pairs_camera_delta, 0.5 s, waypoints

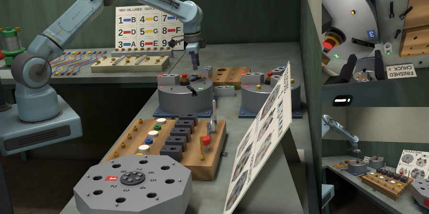R 141 -172 1803, 17 93 33, 21 -36 91, 46. Base. Camera 622, -9 -93 -35

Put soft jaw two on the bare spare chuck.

position x=+98 y=+41 z=+54 rotation rx=-0.8 ry=+0.9 rz=-5.4 | base forward=+0 left=+0 turn_left=+0.0
